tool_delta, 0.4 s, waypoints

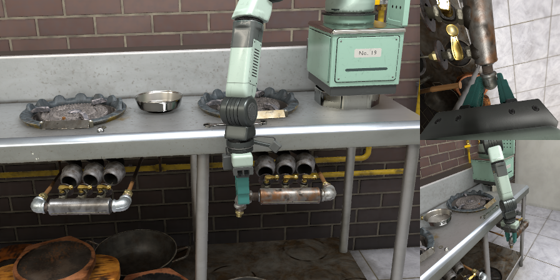R 70 540 1091, 3 100 -8, 5 -8 -100, 32. Camera 1256, -1 33 94, 100 2 0

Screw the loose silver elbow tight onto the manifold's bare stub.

R503500503498525503468
